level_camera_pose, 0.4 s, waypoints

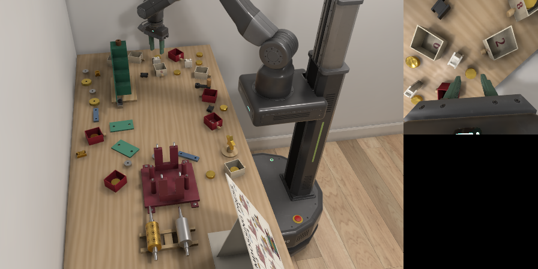R -191 1046 1751, 0 100 0, -82 0 57, 46. Base. Camera 1097, 1 67 74, 100 -2 0
R452762688500600500418500557046 B500500500

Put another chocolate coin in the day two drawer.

R452770688500600500418500557046
